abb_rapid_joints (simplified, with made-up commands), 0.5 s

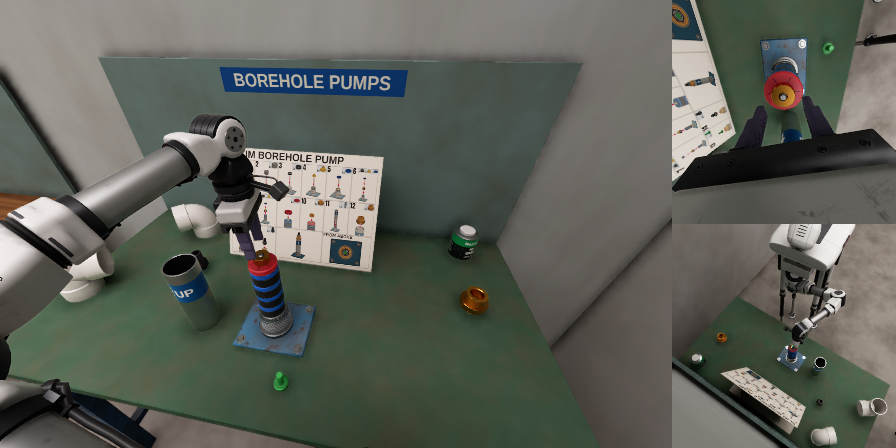R joints -84 110 76 102 65 97 62, 649 214 297, 1 -6 -100, -99 -10 0, 50. Torso joints 687. Base. Head 5 36. Camera 257 7 647, 81 7 -59, 9 -100 0
MoveAbsJ [-84.3,109.8,75.6,102.3,64.5,97.3,61.6], v10, fine, tool0;
g_MoveTo 50.4;
Set_torso [686.5];
Set_base [0.0,0.0,0.0];
Set_head [5.1,36.1];

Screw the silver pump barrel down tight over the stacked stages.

MoveAbsJ [-89.4,105.7,78.2,91.0,63.8,95.3,61.2], v200, fine, tool0;
g_MoveTo 94.3;
Set_base [0.0,0.1,0.0];
